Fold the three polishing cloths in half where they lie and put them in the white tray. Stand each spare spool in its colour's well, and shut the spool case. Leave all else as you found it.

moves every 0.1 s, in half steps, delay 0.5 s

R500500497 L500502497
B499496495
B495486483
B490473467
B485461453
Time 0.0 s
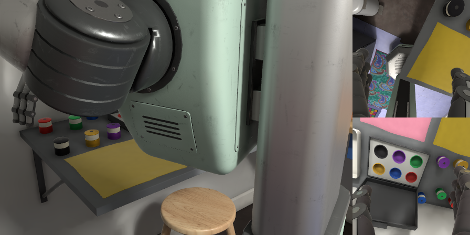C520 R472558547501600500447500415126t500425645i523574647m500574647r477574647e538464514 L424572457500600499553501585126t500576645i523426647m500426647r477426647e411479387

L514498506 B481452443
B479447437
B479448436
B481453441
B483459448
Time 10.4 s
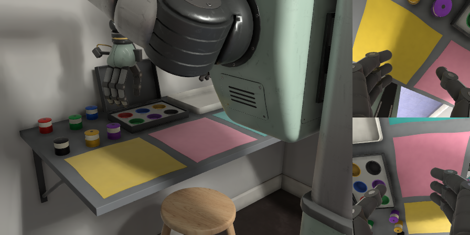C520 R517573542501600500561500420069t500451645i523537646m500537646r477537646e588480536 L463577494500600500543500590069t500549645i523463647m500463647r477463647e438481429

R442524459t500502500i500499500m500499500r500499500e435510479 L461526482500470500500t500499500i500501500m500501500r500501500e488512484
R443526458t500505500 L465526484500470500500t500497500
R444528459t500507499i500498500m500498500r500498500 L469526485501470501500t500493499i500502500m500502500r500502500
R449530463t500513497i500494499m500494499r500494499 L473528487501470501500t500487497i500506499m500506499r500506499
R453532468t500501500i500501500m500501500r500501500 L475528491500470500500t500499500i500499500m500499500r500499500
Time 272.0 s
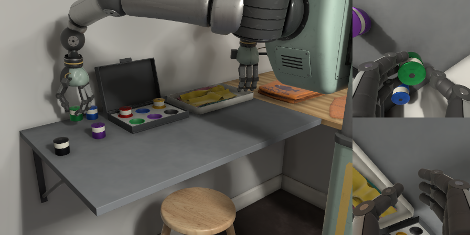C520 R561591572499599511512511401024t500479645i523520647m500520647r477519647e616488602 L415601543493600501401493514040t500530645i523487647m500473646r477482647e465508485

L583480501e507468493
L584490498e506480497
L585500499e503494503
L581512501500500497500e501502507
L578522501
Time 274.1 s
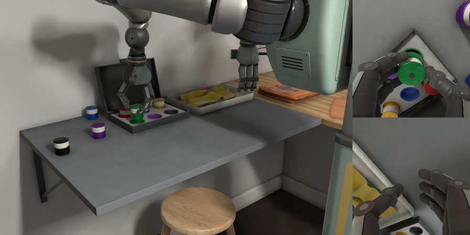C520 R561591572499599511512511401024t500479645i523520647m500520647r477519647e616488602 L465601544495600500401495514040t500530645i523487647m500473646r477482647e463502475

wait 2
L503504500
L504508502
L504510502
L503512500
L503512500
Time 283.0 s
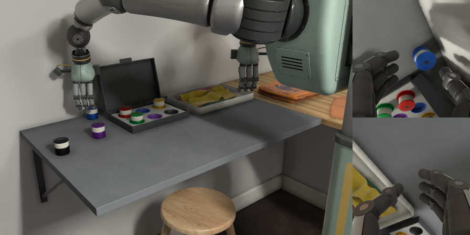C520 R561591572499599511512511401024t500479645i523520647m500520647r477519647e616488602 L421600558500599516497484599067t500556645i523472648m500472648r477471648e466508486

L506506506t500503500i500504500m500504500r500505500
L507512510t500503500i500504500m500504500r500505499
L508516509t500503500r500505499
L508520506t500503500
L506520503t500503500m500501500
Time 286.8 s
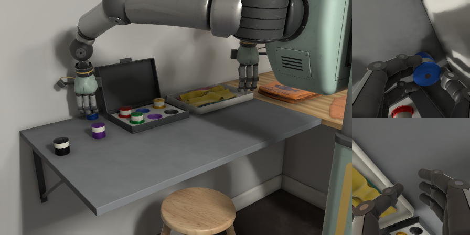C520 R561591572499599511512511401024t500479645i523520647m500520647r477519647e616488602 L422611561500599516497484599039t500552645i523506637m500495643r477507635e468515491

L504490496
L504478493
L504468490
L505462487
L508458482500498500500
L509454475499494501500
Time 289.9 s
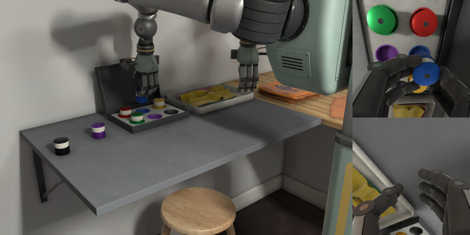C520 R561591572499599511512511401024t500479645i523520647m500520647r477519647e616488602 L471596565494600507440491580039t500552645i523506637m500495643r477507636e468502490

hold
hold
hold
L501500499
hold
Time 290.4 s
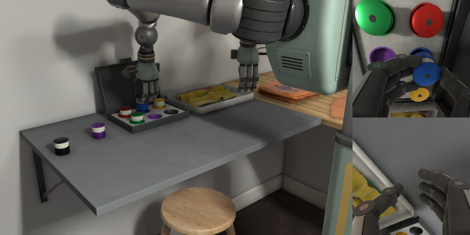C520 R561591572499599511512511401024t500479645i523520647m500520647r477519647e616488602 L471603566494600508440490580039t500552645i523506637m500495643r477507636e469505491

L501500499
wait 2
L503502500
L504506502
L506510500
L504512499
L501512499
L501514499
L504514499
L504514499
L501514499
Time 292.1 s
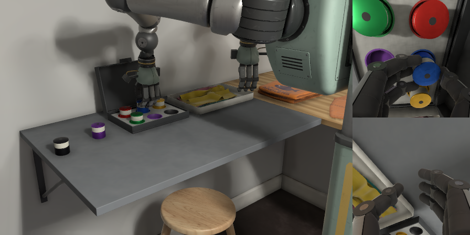C520 R561591572499599511512511401024t500479645i523520647m500520647r477519647e616488602 L471607567494600508441490580039t500552645i523506637m500495643r477507636e469508492

hold
hold
Lt500494501i500502499m500503499r500502499
L501500499t500499500i500501500m500501500r500501500
Lt500501500i500499500m500499500r500499500
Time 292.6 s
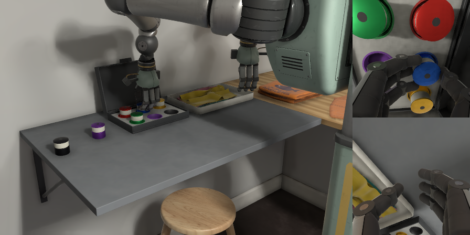C520 R561591572499599511512511401024t500479645i523520647m500520647r477519647e616488602 L471610567494600508441490580039t500552645i523506637m500495643r477507636e469509492

hold
Lt500501500i500498500m500499500r500498500
Lt500501500m500499500
Lt500505500i500493502m500494501r500493502
Lt500507500i500482506m500484502r500480507
Lt500508500i500478507m500477503r500470509
Lt500510499i500474506m500476502r500466507
Lt500510500i500473505m500474501r500475505
Lt500509501i500469503m500475501r500471502
Lt500511500i500472501m500479500r500475500
L503498497t500507500i500479499r500478499
L503488497t500503499i500482498r500484498e507488510
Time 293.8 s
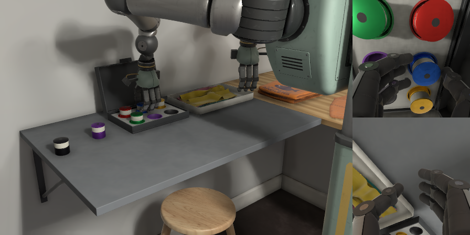C520 R561591572499599511512511401024t500479645i523520647m500520647r477519647e616488602 L471609567494600508441490580062t500560645i523490642m500480645r477489643e469509492

L502470496i500488499r500495500
L497450491t500499500i500497500r500501500
L492442483500498500500t500499500i500502500
L479438473500486500500t500497500r500502500
L471438461500474500500t500496500e496462473
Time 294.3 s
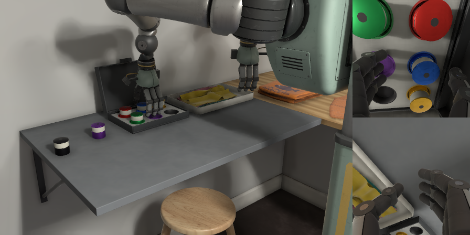C520 R561591572499599511512511401024t500479645i523520647m500520647r477519647e616488602 L471609567494600508441490580111t500574645i523451647m500446647r477448647e469509492

L460446447499468499500t500496500e495458463
L452456435499466499500t500497500
L447470429499466499500t500497500
L442482425499464499500t500497500
L440496425499464499500t500497500
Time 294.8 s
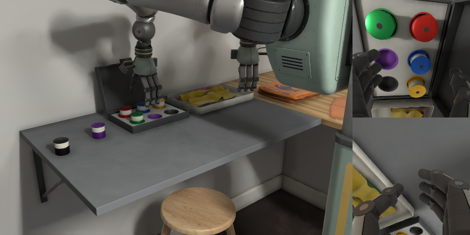C520 R561591572499599511512511401024t500479645i523520647m500520647r477519647e616488602 L468596563494600508437490577111t500573645i523443646m500444647r477444646e467501487

L441506426499466499500e493498455
L447518429499468499500t500498500e497494465
L453526439500470500500t500497500e495508472
L462536448500472500500t500497500
L469542458499474501500t500497500
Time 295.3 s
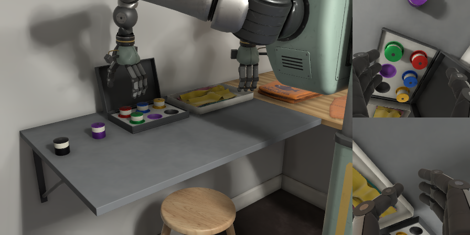C520 R561591572499599511512511401024t500479645i523520647m500520647r477519647e616488602 L454585546493600505416491553105t500567645i523443646m500444647r477444646e463495470

L481540474499480501500t500497499
L490534484500486500500
L497522491500492500500t500497500
hold
L504500502500500500500t500498500
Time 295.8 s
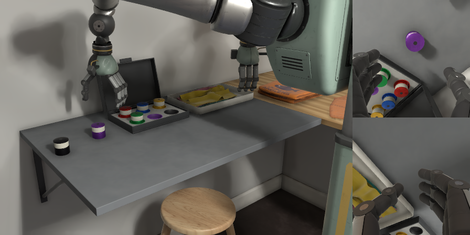C520 R561591572499599511511511401024t500479645i523520647m500520647r477519647e616488602 L441589530493600503404493528102t500564645i523443646m500444647r477444646e461497457

hold
Li500503500m500502500r500502500
L503508497t500496500i500506500m500505500r500506500
L504518499t500492500i500509500m500508500r500509500
L504526499t500490500i500511500m500510500r500511500
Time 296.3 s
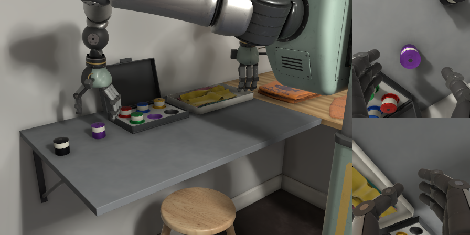C520 R561591572499599511512511401024t500479645i523520647m500520647r477519647e616488602 L436598524493600501401493514098t500559645i523443646m500444647r477444646e460501455

L503532500t500490500i500511500m500511500r500511500
L501534499i500511500m500512500r500511500
L501534499t500494500i500505500m500505500r500505500
L503528500t500493500i500505500m500505500r500505500
L504522499t500492500
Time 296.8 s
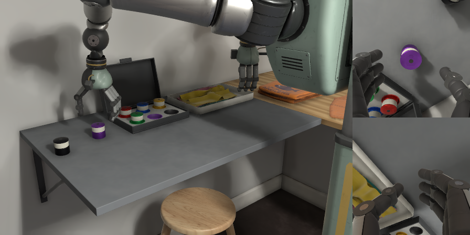C520 R561591572499599511512511401024t500479645i523520647m500520647r477519647e616488602 L437600524493600501401493514089t500555645i523449646m500448647r477449646e460502456

L504512499t500499500i500504500m500504500r500504500
Lt500499500i500501500m500501500r500501500
Lt500497500
Lt500496500i500501500m500502500r500501500
Lt500499500r500502500
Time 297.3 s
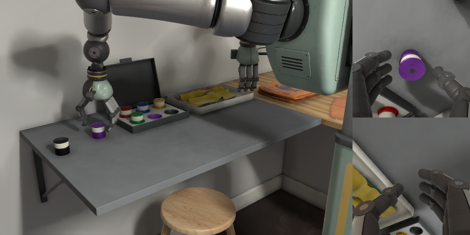C520 R561591572499599511512511401024t500479645i523520647m500520647r477519647e616488602 L436608524493600501401493514067t500545645i523461646m500461647r477461646e459506457

Lt500497500i500505500m500505500r500505500
Lt500495500m500505500r500505500
Li500505500m500505500r500505500
Lt500495500i500505500m500505500r500505500
Lt500495500i500505500m500505500r500505500
Lt500495500i500505500m500505500r500505500
Lt500495500i500504500m500505500r500505500
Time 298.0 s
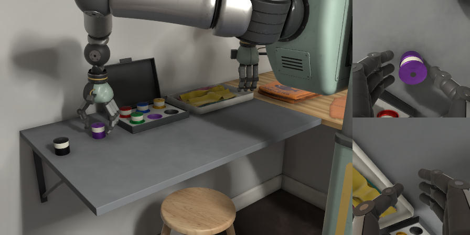C520 R561591572499599511512511401024t500479645i523520647m500520647r477519647e616488602 L437610524493600501401493514056t500539645i523464646m500465647r477465646e459507458

Lt500500499i500504500m500501500r500505500
Li500504500r500505500
Li500504500r500505500
Li500504500r500505500
Li500504500r500505500
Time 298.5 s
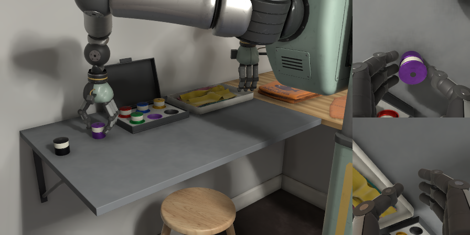C520 R561591572499599511512511401024t500479645i523520647m500520647r477519647e616488602 L437610524493600501401493514043t500533645i523472646m500472647r477473646e459507458

Li500504500r500505500
Lt500500501i500504500r500505500
Li500504500r500505500
Li500504500r500505500
Li500504500r500499500
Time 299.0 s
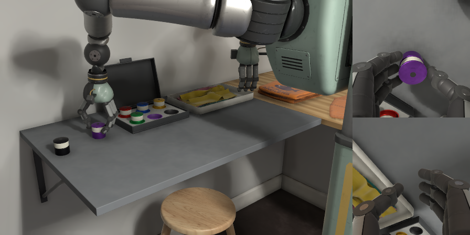C520 R561591572499599511512511401024t500479645i523520647m500520647r477519647e616488602 L437610524493600501401493514043t500533644i523478646m500473647r477480646e459507458

Li500504501
Lt500495499i500501500m500502500r500503499
Lt500491498i500502499m500504499r500506499
Lt500494498i500500498m500503499r500504499
Lt500494499i500502499m500503499
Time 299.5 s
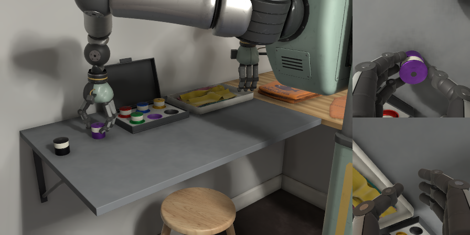C520 R561591572499599511512511401024t500479645i523520647m500520647r477519647e616488602 L437610524493600501401493514043t500534645i523484646m500473647r477486647e459507458

Lt500493499i500503499m500504499r500503499
Li500504499
Lt500492499m500505499r500504499
Li500504499
L501498499t500492498
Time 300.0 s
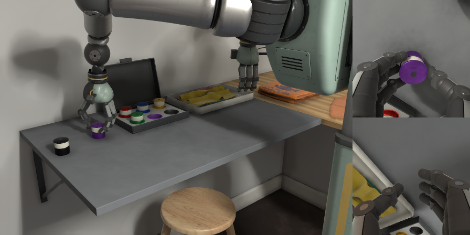C520 R561591572499599511512511401024t500479645i523520647m500520647r477519647e616488602 L437610524493600501401493514041t500532645i523485647m500474647r477488647e459507458

L503486500i500505498r500504498
L504472502e504480513
L508458503t500491498m500506499r500505498e504476510
L513450505r500504499
L520444509
L525442515
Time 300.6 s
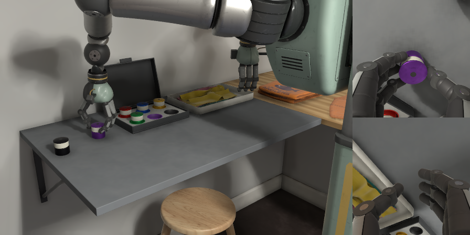C520 R561591572499599511512511401024t500479645i523520647m500520647r477519647e616488602 L436610524493600501401493514040t500532645i523485646m500474647r477488647e459507458

L536440524t500490498r500505499
L547444529i500505498m500507498r500505498
L558452538499500499500t500489498
L564462544e514470550
L570476547e520462556
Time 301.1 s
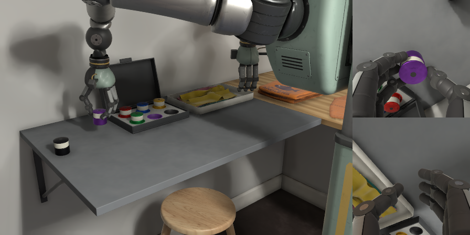C520 R561591572499599511512511401024t500479645i523520647m500520647r477519647e616488602 L439597526493600502401493514040t500532645i523486646m500474647r477488647e460501456

L574486549501500499500e520470559
L575496550e517486561
L571508548e515500565
L567522547e515510565
L561532541500500497500e515516563
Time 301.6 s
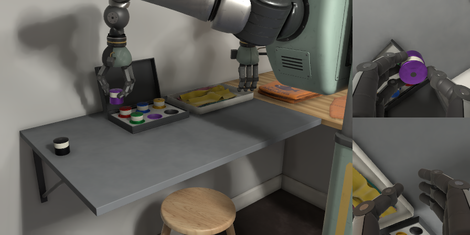C520 R561591572499599511512511401024t500479645i523520647m500520647r477519647e616488602 L451585535494600501401494514039t500532645i523486646m500475646r477489646e462494463

L553542535
L543548528
L531550521
L520546512
L513542507
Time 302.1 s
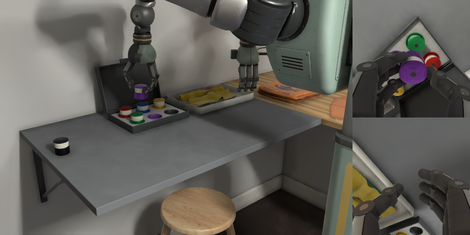C520 R561591572499599511512511401024t500479645i523520647m500520647r477519647e616488602 L471586550494600501401494514039t500532645i523486646m500475646r477489646e467490477

L507534502
L504518499
hold
hold
L500502500
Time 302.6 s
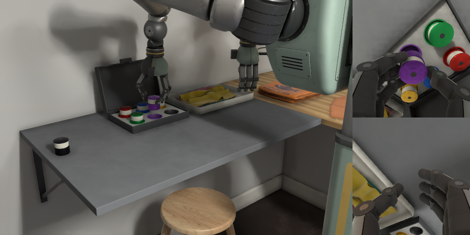C520 R561591572499599511512511401024t500479645i523520647m500520647r477519647e616488602 L480599556495600501401495514039t500532645i523486646m500475646r477489646e469497488

L501506501
L503510500
L503512500
L501512499
L501512499
L501512499
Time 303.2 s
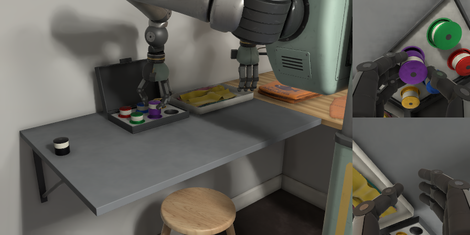C520 R561591572499599511512511401024t500479645i523520647m500520647r477519647e616488602 L480602556495600502401495514039t500532645i523486646m500475646r477489646e469499489

L503514500
L504514499
L503512497
L501510499
L501508499
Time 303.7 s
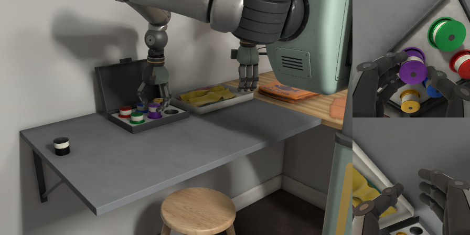C520 R561591572499599511511511401024t500479645i523520647m500520647r477519647e616488602 L480605557495600502401495514039t500532645i523486646m500475646r477489646e469501490

hold
hold
Lt500492498i500504499m500505499r500503499
L501500499t500497500i500501500m500502500r500501500
Lt500501500i500499500m500499500r500499500
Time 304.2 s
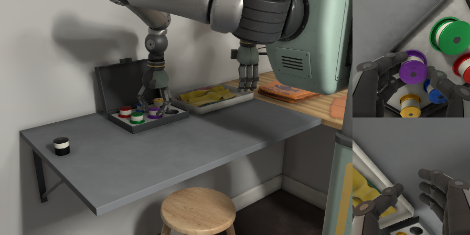C520 R561591572499599511512511401024t500479645i523520647m500520647r477519647e616488602 L480608557495600502401495514039t500532645i523486646m500475646r477489646e469503490

hold
Lt500501500i500499500m500499500r500499500
Lt500501500i500499500m500499500r500499500
Lt500503500i500497500m500497500r500497500
Lt500507500i500490500m500494500r500490500
Lt500509500i500485500m500491500r500486500
Lt500509500i500481500m500491500r500481500
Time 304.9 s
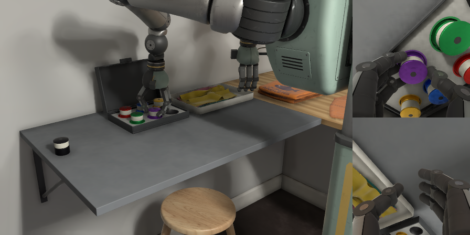C520 R561591572499599511512511401024t500479645i523520647m500520647r477519647e616488602 L480609556495600502401495514042t500533645i523484646m500473647r477488647e469503490

Lt500505500i500487500m500495500r500483500
Lt500502500i500493500r500489500
Lt500499500i500495500
Lt500498500
Lt500497500i500497500
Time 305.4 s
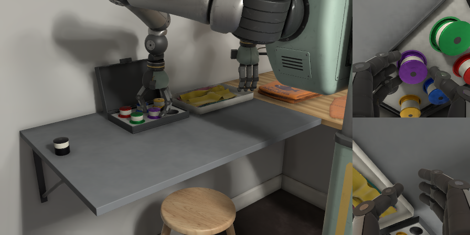C520 R561591572499599511512511401024t500479645i523520647m500520647r477519647e616488602 L480609556495600502401495514053t500538645i523475647m500468647r477479647e469503490

Lt500497500
Lt500497500
hold
Li500499501
hold
L503498500i500500501
L503486497
L502472496
L496460493i500501500e503474494
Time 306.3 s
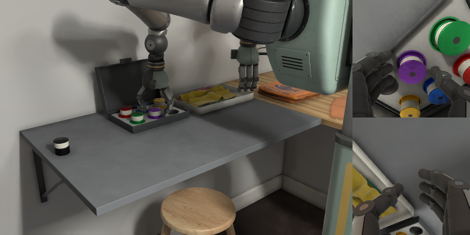C520 R561591572499599511512511401024t500479645i523520647m500520647r477519647e616488602 L480608557495600502401495514059t500539645i523462646m500463647r477463647e469503490

L490452487
L481448477
L473448468
L461448459
L455454452
L445462445499500501500
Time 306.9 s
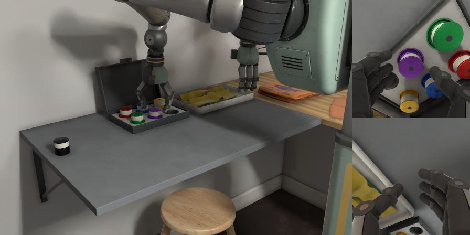C520 R561591572499599511512511401024t500479645i523520647m500520647r477519647e616488602 L479603556495600502401495514058t500539645i523462647m500463647r477463647e468500489

L441468440e491486447
L437474436e493490443
L434480433e493498443
L428488430500500503500e493504443
L428492430e494506450
